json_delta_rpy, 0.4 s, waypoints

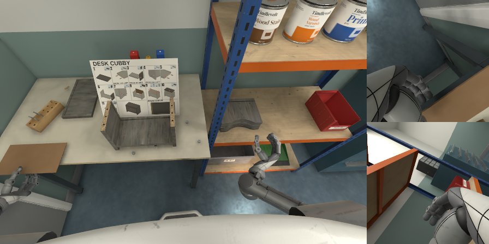R 454 -397 907, 98 0 21, 0 -100 1, 46, tips 14 20 134, 25 82 135, 6 82 135, -12 83 132. L 425 686 808, 100 -3 0, 0 0 100, 46, tips 14 -20 134, 25 -82 135, 7 -82 135, -11 -83 132. Base. Head -5 56. Camera 124 -5 1569, 56 -5 -83, -9 -100 0

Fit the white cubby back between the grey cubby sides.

{"right": {"position": {"x": -0.6, "y": 0.1, "z": 0.3}, "rotation": {"roll": -0.3, "pitch": 0.0, "yaw": 0.0}, "thumb": {"thumb_x": 0.0, "thumb_y": -0.7, "thumb_z": -0.1}, "index": {"index_x": 0.0, "index_y": 0.1, "index_z": 0.0}, "middle": {"middle_x": 0.0, "middle_y": 0.1, "middle_z": 0.0}, "ring": {"ring_x": 0.0, "ring_y": 0.1, "ring_z": 0.0}}, "left": {"position": {"x": 7.7, "y": 0.2, "z": 0.0}, "rotation": {"roll": 0.2, "pitch": 0.1, "yaw": -0.2}, "grip": 0.43, "thumb": {"thumb_x": 0.0, "thumb_y": 0.2, "thumb_z": 0.4}, "index": {"index_x": 0.1, "index_y": -0.1, "index_z": 0.0}, "middle": {"middle_x": 0.2, "middle_y": -0.2, "middle_z": 0.2}, "ring": {"ring_x": 0.0, "ring_y": 0.1, "ring_z": 0.0}}}
